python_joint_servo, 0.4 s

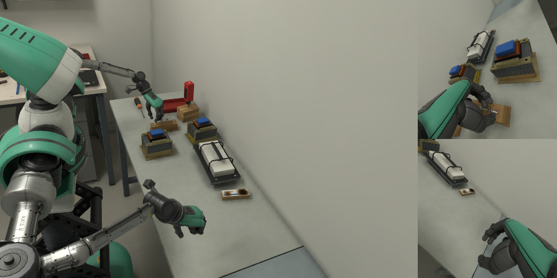R joints 83 97 -84 130 76 -49 20, 410 -317 191, 0 0 -100, 95 30 0, 30, tips 15 25 124, 24 69 126, 6 70 125, -10 40 66, -22 39 59. L joints 69 92 -88 85 132 -50 -73, 414 494 84, 0 0 -100, -70 71 0, 18, tips 15 -31 124, 24 -64 125, 6 -63 125, -10 -40 66, -22 -39 60. Torso joints 291. Base. Camera 244 -912 1005, 26 76 -59, 96 -26 8
right.servo_j([1.442, 1.701, -1.458, 2.266, 1.330, -0.864, 0.347])
right.gripper.move(0.030)
right.move_thumb(0.015, 0.025, 0.124)
right.move_index(0.024, 0.069, 0.126)
right.move_middle(0.006, 0.070, 0.125)
right.move_ring(-0.010, 0.040, 0.066)
right.move_little(-0.022, 0.039, 0.059)
left.servo_j([1.211, 1.599, -1.529, 1.489, 2.295, -0.865, -1.282])
left.gripper.move(0.018)
left.move_thumb(0.015, -0.031, 0.124)
left.move_index(0.024, -0.064, 0.125)
left.move_middle(0.006, -0.063, 0.125)
left.move_ring(-0.010, -0.040, 0.066)
left.move_little(-0.022, -0.039, 0.060)
torso.move(0.291)
base.move(0.000, 0.000, 0.000)

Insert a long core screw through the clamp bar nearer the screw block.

right.move_thumb(0.015, 0.025, 0.125)
right.move_middle(0.006, 0.069, 0.125)
left.servo_j([1.195, 1.584, -1.541, 1.474, 2.314, -0.845, -1.308])
left.move_index(0.023, -0.063, 0.125)
left.move_middle(0.006, -0.064, 0.125)
left.move_ring(-0.010, -0.040, 0.067)
left.move_little(-0.021, -0.039, 0.060)
